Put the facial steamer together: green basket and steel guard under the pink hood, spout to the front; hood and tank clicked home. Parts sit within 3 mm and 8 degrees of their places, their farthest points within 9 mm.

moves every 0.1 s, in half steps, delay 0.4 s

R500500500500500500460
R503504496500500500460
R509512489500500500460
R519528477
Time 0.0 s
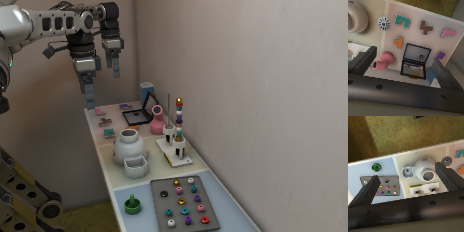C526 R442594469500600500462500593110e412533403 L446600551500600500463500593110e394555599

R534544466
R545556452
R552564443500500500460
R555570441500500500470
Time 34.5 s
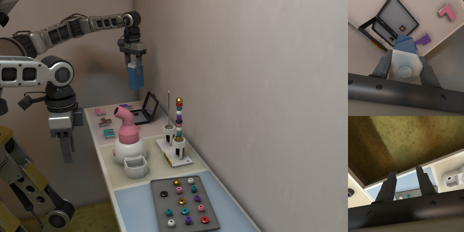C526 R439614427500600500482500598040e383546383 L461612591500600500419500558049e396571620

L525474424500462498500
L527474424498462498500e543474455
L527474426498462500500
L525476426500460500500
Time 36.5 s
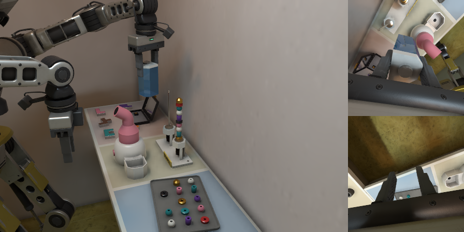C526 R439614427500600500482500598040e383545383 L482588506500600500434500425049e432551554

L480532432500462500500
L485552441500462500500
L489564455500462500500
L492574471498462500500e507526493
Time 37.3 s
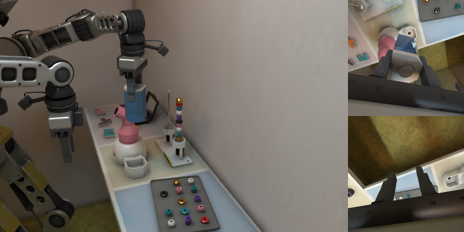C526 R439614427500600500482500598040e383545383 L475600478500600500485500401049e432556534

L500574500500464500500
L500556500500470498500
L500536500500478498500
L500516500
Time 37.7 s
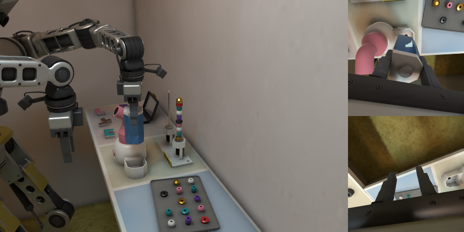C526 R439614427500600500482500598040e383545382 L474617476500600500513500401049e434564536

hold
L500498500500500500500
hold
L500500500
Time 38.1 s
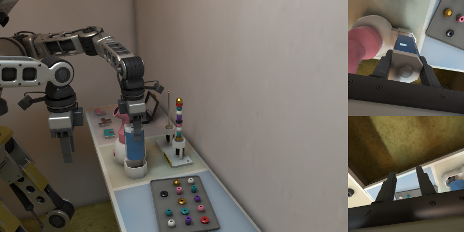C526 R439614427500600500482500598040e383545382 L474628476500600500532500405049e435567536

L500510500
L498522500
L498528500
L500530500
L500530500
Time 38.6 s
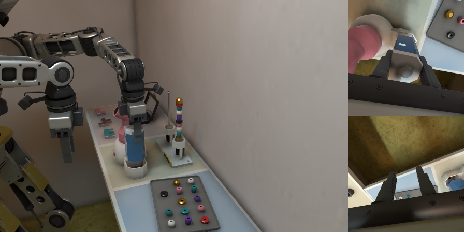C526 R439614427500600500482500598040e383545382 L474629476500600500533500406049e435568536

L500530500
L500528500
L500528500
L500528500
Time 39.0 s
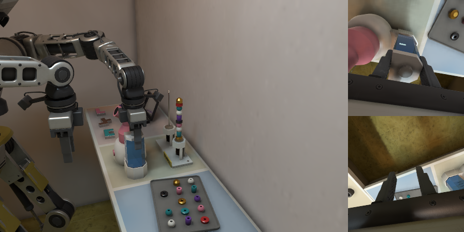C526 R439614427500600500482500598040e383545382 L474636476500600500533500406049e435571536

L500526500
L500534500
L500540500500500502500
L498540500
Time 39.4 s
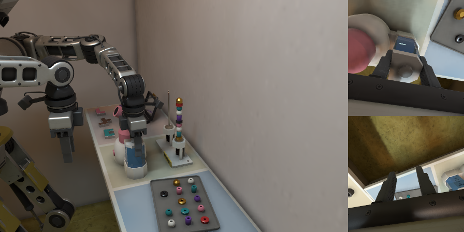C526 R439614427500600500482500598040e383545383 L474641476500600500533500406049e435574536

hold
hold
L498530500
L498518500
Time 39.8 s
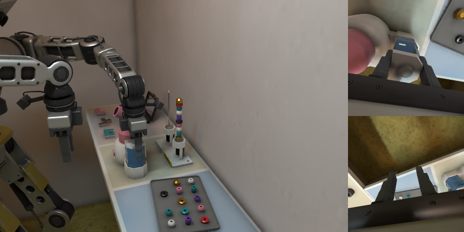C526 R438614427501600500482500598040e383545383 L474641476500600500533500406049e435575535

L498508500
L498498500
L498496500
hold
hold
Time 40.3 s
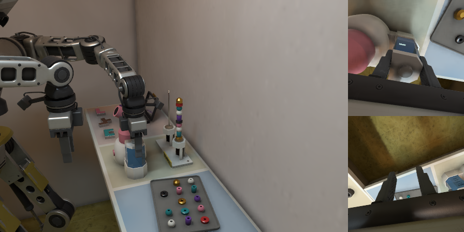C526 R439614427500600500482500598040e383546382 L474641476500600500533500406049e435574536

L500496500500500502519
hold
hold
hold
L500496500
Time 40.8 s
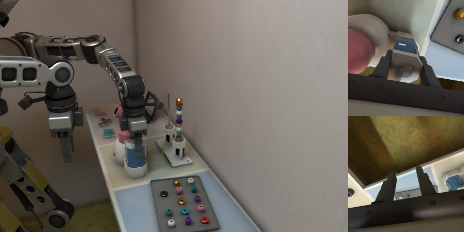C526 R439614427500600500482500598040e383546382 L474641476500600500533500406049e435574536

L500486500
L500466500
L500444500
L494426499500500500522
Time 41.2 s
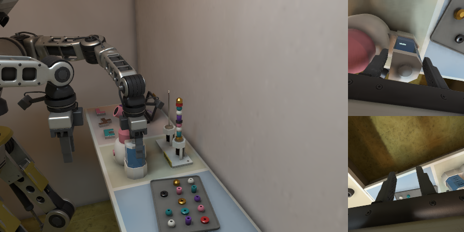C526 R439614427500600500482500598040e383545383 L474640476499600500533500406068e435574536

L484414500
L469408498
L455410495
L445416495
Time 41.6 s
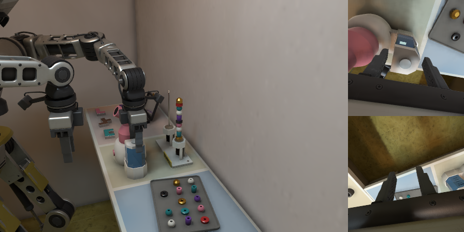C526 R439614427500600500482500598040e383545382 L474633476499600500533500406068e435570536

L439420495
L441428495
L447436494
L457452495
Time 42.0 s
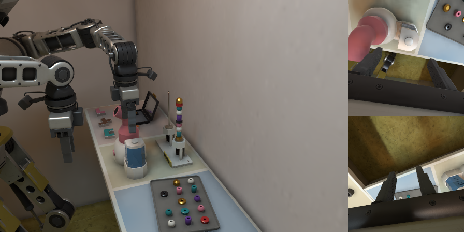C526 R439614427500600500482500598040e383545383 L466612475500600500533500406090e433557540

L471470497
L486484500
L496494500
hold
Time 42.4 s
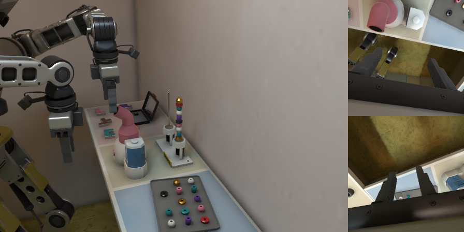C526 R439614427500600500482500598040e383545383 L456598474500600500533500406090e431550542

hold
hold
hold
hold
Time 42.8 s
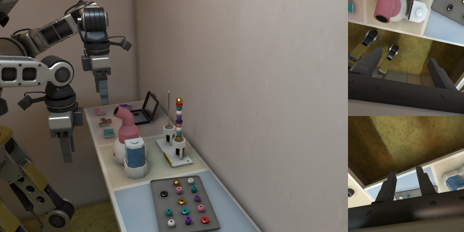C526 R439614427500600500482500598040e383545382 L452594474500600500533500406090e430547542

hold
hold
hold
hold
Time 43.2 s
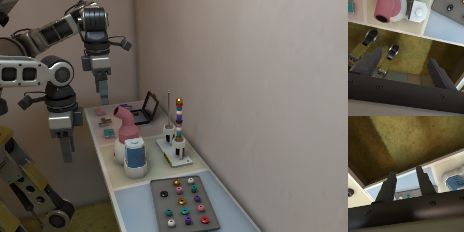C526 R439614427500600500482500598040e383545382 L452594474499600500533500406090e430547542

hold
hold
hold
hold
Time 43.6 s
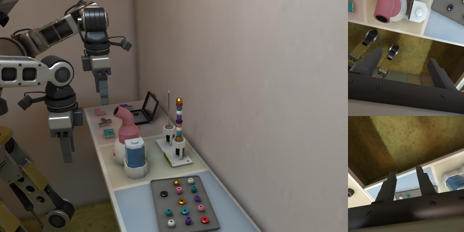C526 R439614427500600500482500598040e383545382 L452594474499600500533500406090e430547542

done
